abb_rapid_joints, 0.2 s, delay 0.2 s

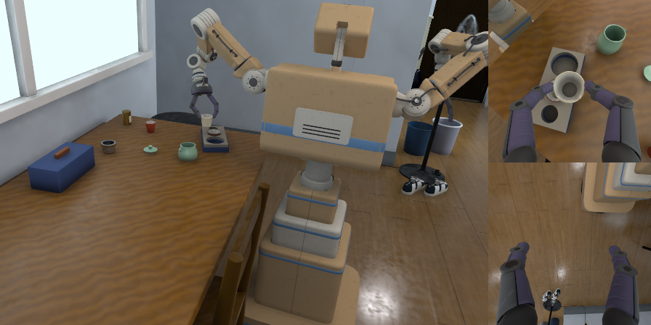R joints 156 42 -139 106 -84 43 45, 336 -381 193, -10 0 -100, 0 100 0, 126, tips 0 -74 146, 0 74 147. L joints -2 131 -36 109 -71 58 38, 86 500 115, -48 -42 -77, -67 74 1, 46, tips 0 31 146, 0 -32 146. Torso joints 357. Base. Camera -1460 -138 698, 87 26 -43, 32 -95 7
T_ROB_R: MoveAbsJ [155.6,42.4,-138.6,105.8,-84.1,43.2,45.0], vmax, fine, tool0;
T_ROB_R: g_MoveTo 126.1;
T_ROB_R: Set_thumb [0.0,-74.4,146.1];
T_ROB_R: Set_index [0.0,73.7,146.7];
T_ROB_L: MoveAbsJ [-2.4,131.2,-36.4,108.5,-70.8,58.1,38.3], vmax, fine, tool0;
T_ROB_L: g_MoveTo 46.0;
T_ROB_L: Set_thumb [0.0,30.8,145.7];
T_ROB_L: Set_index [0.0,-31.8,146.4];
Set_torso [356.9];
Set_base [0.0,0.0,0.0];

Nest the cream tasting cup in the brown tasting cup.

T_ROB_R: MoveAbsJ [155.6,42.5,-138.6,105.9,-84.0,43.2,45.1], vmax, fine, tool0;
T_ROB_R: Set_index [0.0,73.6,146.8];
T_ROB_L: MoveAbsJ [-2.0,128.9,-32.5,112.6,-66.0,57.4,50.2], vmax, fine, tool0;
T_ROB_L: g_MoveTo 31.4;
T_ROB_L: Set_thumb [0.0,19.7,143.0];
T_ROB_L: Set_index [0.0,-14.9,142.4];
